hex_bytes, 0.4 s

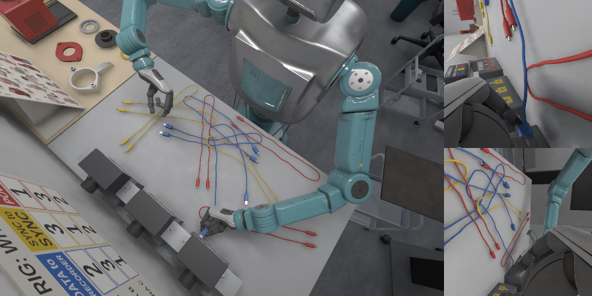R -192 631 380, -22 72 -66, 95 1 -32, 14, tips 15 26 125, 16 67 125, 6 43 74. L -26 774 1, -54 61 -58, 73 0 -68, 1, tips 16 -35 123, 16 -58 126, 7 -45 63. Base. Camera 809, 4 93 37, 100 -4 0

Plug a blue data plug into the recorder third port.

800800800800800800D9E8008008008008008008008008007E080A81A7F780B852FFF800800800800800800800800800800800800
